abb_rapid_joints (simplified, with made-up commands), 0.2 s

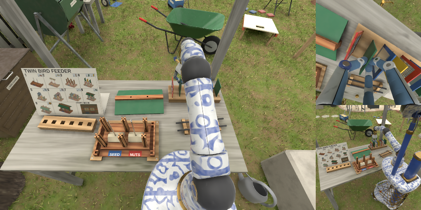R joints -8 58 -16 57 15 66 84, 675 2 939, 1 0 -100, -1 -100 0, 0, tips 0 -10 147, 5 4 146, -5 4 146. Torso joints 579. Base. Head 0 54. Camera 14 151 1593, 59 0 -81, 0 -100 0
MoveAbsJ [-7.7,58.3,-16.3,56.7,14.9,66.4,83.7], v10, fine, tool0;
g_MoveTo 0.0;
Set_thumb [0.0,-10.1,146.6];
Set_index [5.2,4.3,145.9];
Set_middle [-5.4,4.3,145.8];
Set_torso [578.6];
Set_base [0.0,0.0,0.0];
Set_head [0.0,54.0];

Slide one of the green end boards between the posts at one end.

MoveAbsJ [-7.9,56.2,-16.6,55.5,14.4,69.8,84.1], v150, fine, tool0;
g_MoveTo 9.8;
Set_thumb [0.0,7.5,136.7];
Set_index [-13.9,-7.8,130.6];
Set_middle [13.7,-7.8,130.6];
Set_base [0.1,0.0,0.0];
Set_head [0.1,54.0];
